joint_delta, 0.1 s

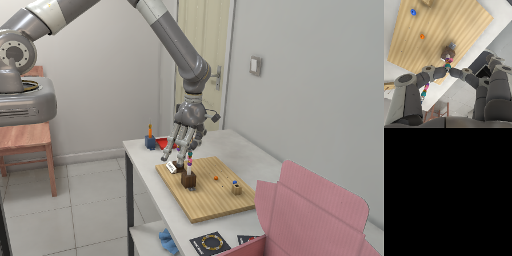R joints -17 49 -39 106 32 49 90, 574 -126 161, 0 0 -100, -88 -48 0, 6, tips 0 -16 159, 30 96 176, 0 13 161, -30 102 174. Torso joints 853. Base. Camera 148 -997 602, 41 84 -35, 90 -42 5

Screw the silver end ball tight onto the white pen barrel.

R454531437503559537702494t500514492i500500500m500478486r500507495 B500500500
